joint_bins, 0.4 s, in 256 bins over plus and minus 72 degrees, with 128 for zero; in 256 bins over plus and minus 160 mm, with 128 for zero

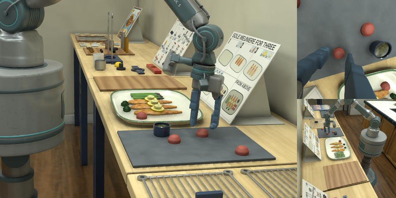R joints 38 53 84 0 48 -91, 516 -376 49, -7 6 -100, -79 61 9, 45. Torso joints 261. Base. Camera 9 -1530 430, 29 93 -25, 96 -29 3

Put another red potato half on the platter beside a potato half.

128 133 127 128 124 128 126 128 128 128 128
